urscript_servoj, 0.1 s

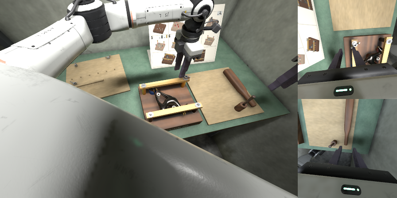R joints 100 24 -117 43 -67 82 -23, 629 -298 163, 0 0 -100, 61 -79 0, 44. L joints 84 17 -85 69 -96 91 7, 551 88 129, 0 0 -100, -71 -70 0, 41. Torso joints 367. Base. Head 28 59. Camera 130 31 540, 46 24 -86, 46 -89 0
servoj([1.7494, 0.4268, -2.0337, 0.7438, -1.1758, 1.4399, -0.4076]) # right
rq_move(167) # right
servoj([1.4715, 0.2994, -1.4809, 1.2119, -1.6795, 1.5903, 0.1164]) # left
rq_move(174) # left
set_torso([0.367])
set_base([0.000, 0.000, 0.0000])
set_head([0.4829, 1.0302])

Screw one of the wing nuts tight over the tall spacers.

servoj([1.7480, 0.4261, -2.0335, 0.7400, -1.1753, 1.4401, -0.4104]) # right
servoj([1.4763, 0.2386, -1.4772, 1.0874, -1.6850, 1.5881, 0.2185]) # left
rq_move(175) # left
